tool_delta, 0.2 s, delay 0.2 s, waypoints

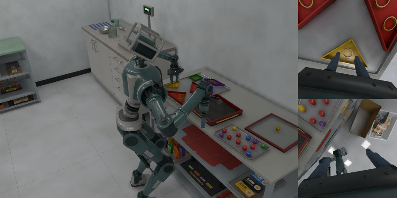R 265 901 1239, 0 100 -1, -13 -1 -99, 110. L 169 1065 2030, 1 100 0, -85 1 -52, 44. Base. Camera 1118, -2 52 85, 100 5 0

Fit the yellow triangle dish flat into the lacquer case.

L500501521499500501500 B500500500
